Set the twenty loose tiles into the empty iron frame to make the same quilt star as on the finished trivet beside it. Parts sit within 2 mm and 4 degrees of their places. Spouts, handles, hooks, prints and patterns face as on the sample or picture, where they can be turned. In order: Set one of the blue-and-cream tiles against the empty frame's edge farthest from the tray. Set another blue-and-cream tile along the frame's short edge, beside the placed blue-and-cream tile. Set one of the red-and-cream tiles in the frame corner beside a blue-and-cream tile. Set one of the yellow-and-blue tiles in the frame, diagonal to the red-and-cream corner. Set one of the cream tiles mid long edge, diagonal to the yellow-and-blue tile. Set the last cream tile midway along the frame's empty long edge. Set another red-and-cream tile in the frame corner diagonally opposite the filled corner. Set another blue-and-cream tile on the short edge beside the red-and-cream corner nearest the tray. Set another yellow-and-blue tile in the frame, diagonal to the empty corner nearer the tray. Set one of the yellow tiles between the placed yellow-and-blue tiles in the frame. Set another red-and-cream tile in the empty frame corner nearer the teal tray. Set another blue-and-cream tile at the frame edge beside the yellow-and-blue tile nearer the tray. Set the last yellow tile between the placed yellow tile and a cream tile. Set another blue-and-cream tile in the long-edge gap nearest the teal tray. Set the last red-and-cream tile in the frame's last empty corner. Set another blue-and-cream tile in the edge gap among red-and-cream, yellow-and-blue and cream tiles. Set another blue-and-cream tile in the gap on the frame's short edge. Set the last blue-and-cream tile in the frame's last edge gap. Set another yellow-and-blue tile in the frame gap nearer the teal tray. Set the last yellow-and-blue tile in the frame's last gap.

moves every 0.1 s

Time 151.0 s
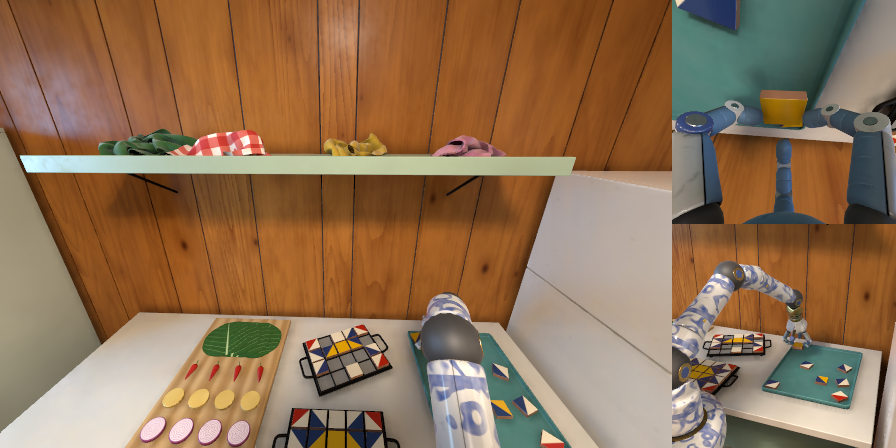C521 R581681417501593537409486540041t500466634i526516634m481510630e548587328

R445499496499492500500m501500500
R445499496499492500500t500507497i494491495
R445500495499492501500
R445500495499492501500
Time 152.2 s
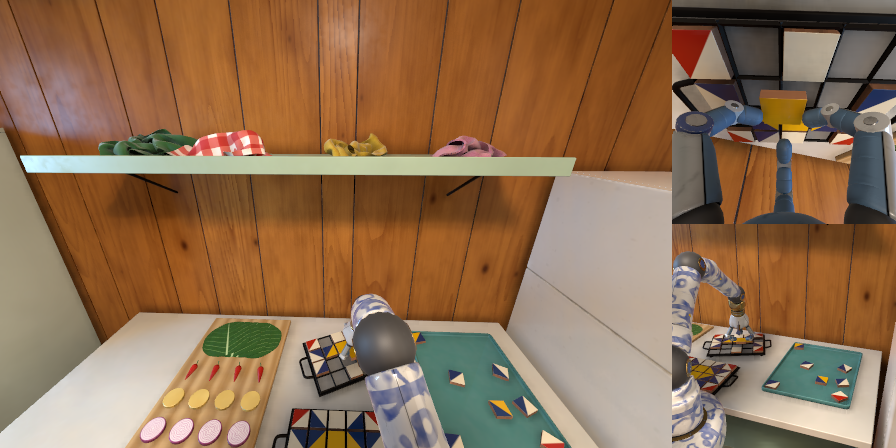C521 R513683411489594532401486508040t500466634i526515634m482510630e519582321

R486504498500498500500
R493502499
R498501500
hold
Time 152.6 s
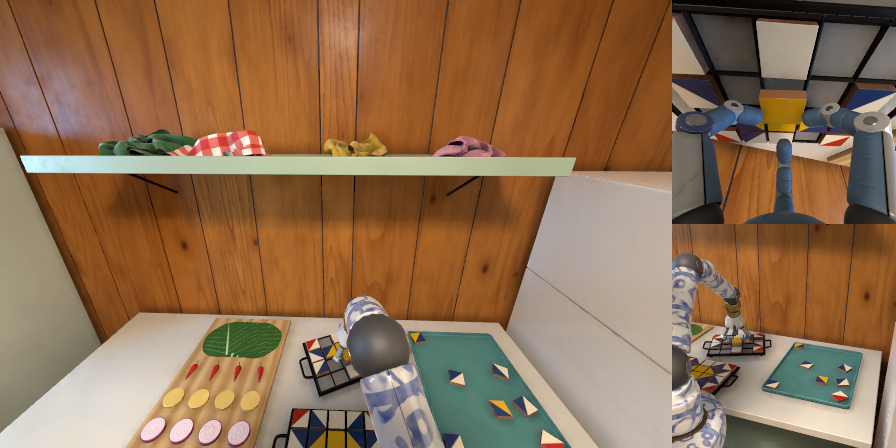C521 R509684411489594532401486506041t500466634i526515634m482510630e517583321

hold
hold
R500503500502501501500
R500506500504503501500
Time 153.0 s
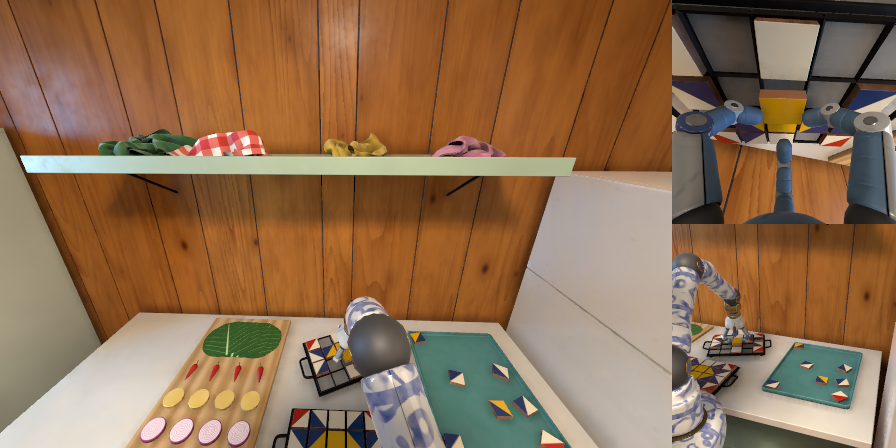C521 R509685411488593534401485507041t500466635i526515634m482510630e518582321

R501508499504503501500
R500508499503502500500
R500507500
R500505500
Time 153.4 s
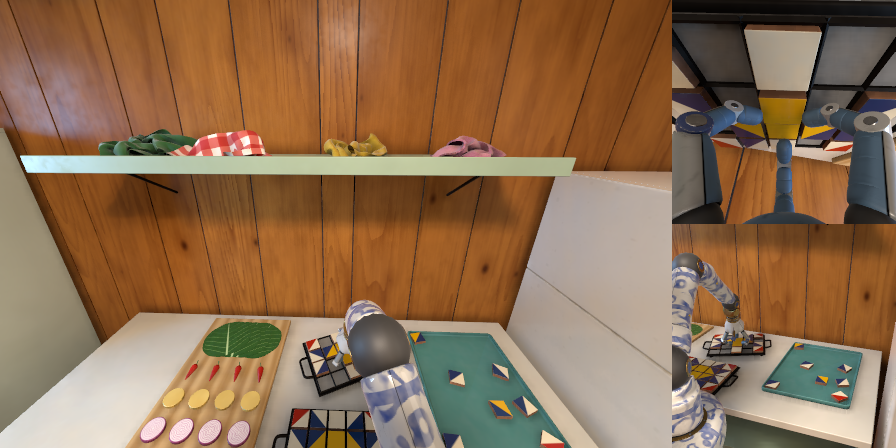C521 R509689411489592537402485509041t500466635i526515634m482510630e518583321

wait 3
Rt500503499i497496498
R500499500t500499500i499500500
R500498500t500499501i501500500
R500497500
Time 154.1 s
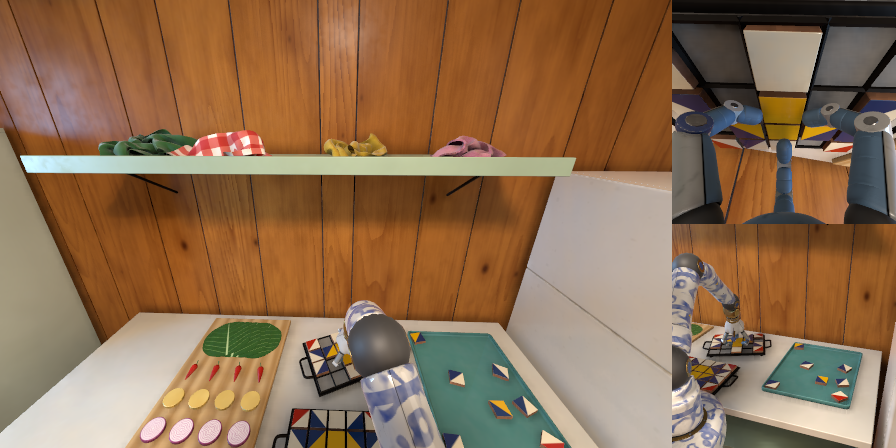C521 R509689411489592537402485509041t500465635i526515634m482510630e518583321

R500496500t500501500m498501501
R500494499t500503498m493504502
R502491498t500504498i499500499m493504502
R504489496500501500500m494503501
